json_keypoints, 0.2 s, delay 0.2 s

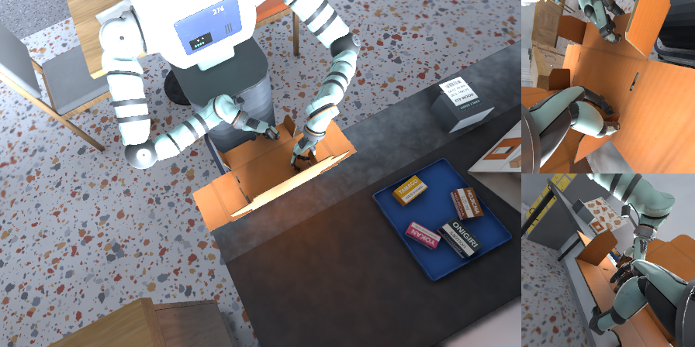R 350 37 784, 33 25 -91, 72 55 42, 32, tips 14 7 94, 13 65 91, 5 37 62. L 494 106 805, 35 20 -91, 13 96 26, 20, tips 12 -30 104, 18 -41 98, 3 -84 106. Base. Camera 829 -126 1682, -39 7 -92, 45 88 -12
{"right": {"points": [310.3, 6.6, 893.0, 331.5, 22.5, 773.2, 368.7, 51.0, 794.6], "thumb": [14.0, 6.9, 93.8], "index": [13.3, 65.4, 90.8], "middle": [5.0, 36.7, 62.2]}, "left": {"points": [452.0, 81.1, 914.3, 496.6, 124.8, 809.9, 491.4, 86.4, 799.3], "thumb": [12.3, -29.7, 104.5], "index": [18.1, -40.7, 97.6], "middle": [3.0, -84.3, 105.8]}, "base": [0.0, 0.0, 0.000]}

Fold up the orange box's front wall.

{"right": {"points": [344.0, 9.0, 939.5, 362.5, 23.5, 819.5, 397.1, 50.1, 837.3], "thumb": [13.1, 13.1, 88.9], "index": [13.0, 68.0, 91.2], "middle": [5.0, 36.7, 63.2]}, "left": {"points": [452.1, 79.6, 905.6, 495.0, 119.3, 800.1, 491.7, 95.5, 792.7], "thumb": [10.7, -45.6, 98.4], "index": [16.9, -32.2, 92.7], "middle": [6.3, -86.5, 106.9]}, "base": [0.0, -0.1, 0.000]}
